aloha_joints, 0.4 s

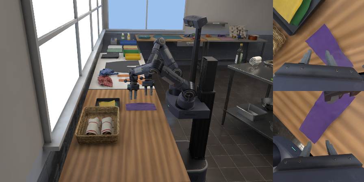R joints 9 28 32 124 -22 33 -5, 346 -41 85, -2 39 -92, 69 -67 -30, 49. L joints -11 55 30 83 -57 81 18, 493 39 85, 3 29 -96, -69 -68 -23, 48. Torso joints 491. Base. Camera 616 1813 905, -8 -92 -39, -100 8 2
[-0.189, 0.962, 0.528, 1.455, -0.988, 1.405, 0.305, 0.44, 0.155, 0.495, 0.559, 2.165, -0.377, 0.584, -0.088, 0.45, 0.491, 0.000, 0.000, 0.000]

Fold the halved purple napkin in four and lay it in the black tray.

[-0.043, 0.872, 0.614, 1.596, -0.982, 1.312, 0.053, 0.50, 0.125, 0.552, 0.594, 2.089, -0.510, 0.669, -0.188, 0.50, 0.490, 0.000, 0.000, 0.000]
